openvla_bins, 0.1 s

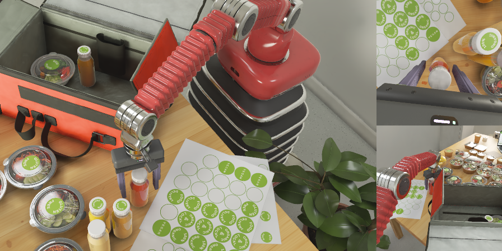R -137 177 1206, -5 69 72, -94 21 -27, 82. Camera 1154, 10 -60 -79

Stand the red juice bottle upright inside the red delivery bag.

128 129 129 128 128 128 135
